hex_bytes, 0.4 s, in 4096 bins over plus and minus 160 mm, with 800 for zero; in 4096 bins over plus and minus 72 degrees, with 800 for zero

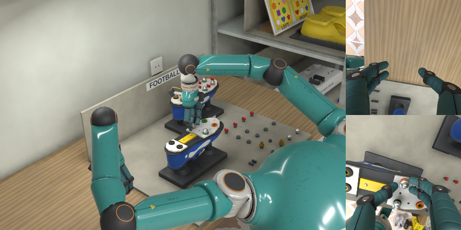R 23 905 1490, 2 100 4, 38 -5 92, 21, tips 0 -20 145, 12 19 146, -12 19 147. L -219 900 1138, 1 100 1, -82 0 58, 62, tips 0 40 145, 12 -39 146, -12 -39 147. Base. Camera 1076, -3 50 86, 100 5 0

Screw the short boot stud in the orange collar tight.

7EC80F8017FE8392C5D42800800800800800800800800800800800800800800800807800800800800800800800800800800800800
